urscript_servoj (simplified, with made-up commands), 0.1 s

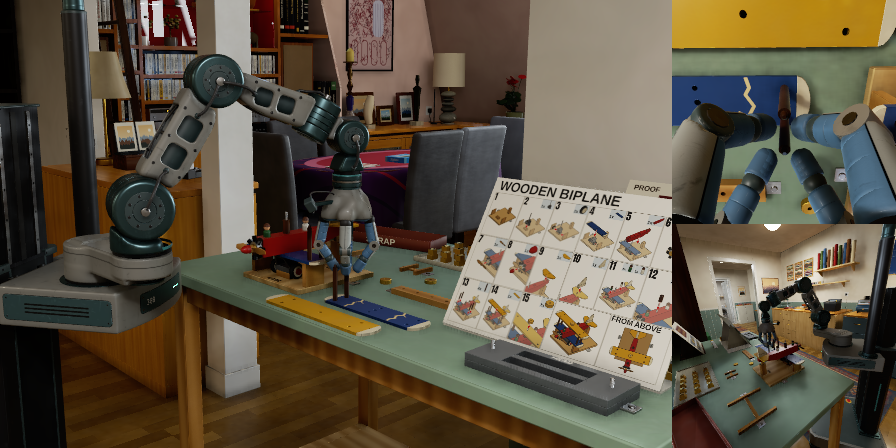R joints 33 -68 25 95 0 61 -64, 534 143 77, 0 -1 -100, -16 99 0, 25, tips 0 -22 157, 22 0 157, 0 22 157, -22 0 158. Torso joints 554. Base. Camera 850 -1364 470, -21 96 -20, 98 22 0
servoj([0.5749, -1.1857, 0.4300, 1.6563, 0.0070, 1.0592, -1.1224])
rq_move(215)
set_thumb([0.000, -0.022, 0.157])
set_index([0.022, 0.000, 0.157])
set_middle([0.000, 0.022, 0.157])
set_ring([-0.022, 0.000, 0.158])
set_torso([0.554])
set_base([0.000, 0.000, 0.0000])

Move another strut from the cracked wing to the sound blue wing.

servoj([0.5800, -1.1919, 0.4546, 1.6787, 0.0067, 1.0098, -1.1208])
rq_move(214)
set_thumb([0.000, -0.022, 0.158])
set_ring([-0.022, 0.000, 0.157])
set_base([0.000, 0.000, 0.0002])
